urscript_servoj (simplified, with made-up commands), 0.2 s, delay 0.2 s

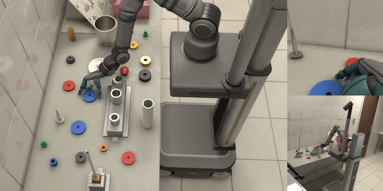R joints 13 55 19 117 -26 -38 45, 508 147 10, 13 66 -74, 98 -18 0, 52, tips 13 -5 104, 13 83 106, 5 37 63. Torso joints 576. Base. Camera 245 921 1214, 3 -54 -84, -100 -4 0
servoj([0.2264, 0.9575, 0.3236, 2.0338, -0.4554, -0.6553, 0.7773])
rq_move(89)
set_thumb([0.013, -0.005, 0.104])
set_index([0.013, 0.083, 0.106])
set_middle([0.005, 0.037, 0.063])
set_torso([0.576])
set_base([0.000, 0.000, 0.0000])

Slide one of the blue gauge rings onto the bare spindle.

servoj([0.2223, 0.9601, 0.3236, 2.0315, -0.4505, -0.6536, 0.7753])
rq_move(112)
set_thumb([0.013, 0.001, 0.104])
set_index([0.013, 0.080, 0.106])
set_middle([0.005, 0.037, 0.062])
set_base([0.000, 0.000, 0.0004])
